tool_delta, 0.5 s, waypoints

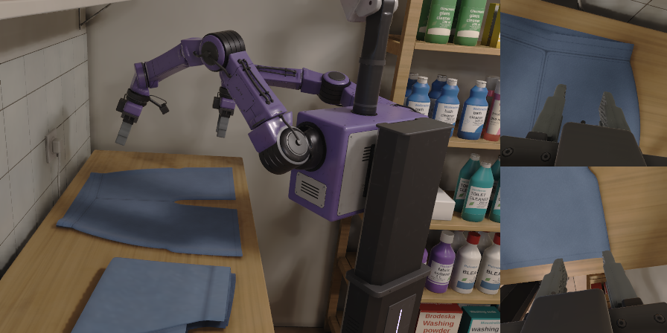R -65 462 1626, -14 99 -1, -11 0 99, 47. L -358 452 1436, -34 94 -4, -12 0 99, 44. Base. Camera 1492, 3 34 94, 100 -8 0

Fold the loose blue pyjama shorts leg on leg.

R499493496500500500500 L499493496500500501500 B517500480
